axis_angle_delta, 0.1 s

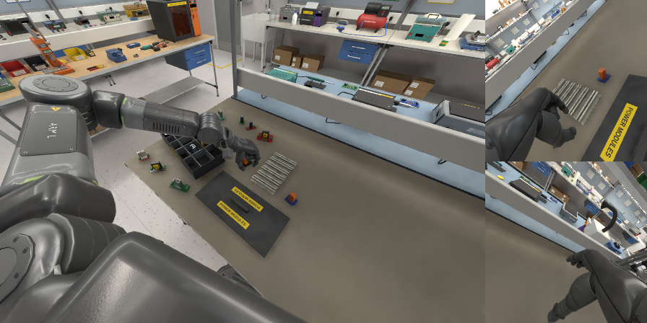R 381 -417 1175, 0 0 -100, 88 -48 0, 96, tips 15 -12 123, 21 106 124, 4 106 125, -13 107 122, -28 104 102. L 429 165 943, -5 -10 -99, -72 70 -4, 17, tips 15 -25 125, 16 -69 125, 6 -43 74, -10 -40 66, -21 -39 60. Base. Head 23 49. Camera 69 30 1423, 59 26 -76, 40 -92 -1

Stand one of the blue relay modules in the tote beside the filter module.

right position: 0.0 0.0 0.0
left position: -0.6 -5.0 0.0; rotation: 0.04 -0.09 -1.00 18.7; gripper: 1.6; thumb: 0.0 0.0 0.0; index: 0.0 0.0 0.0; middle: 0.0 0.0 -0.1; ring: 0.0 0.0 0.0; little: 0.0 0.0 -0.1
base: 0.0 0.0 0.0
head: 0.0 -0.1
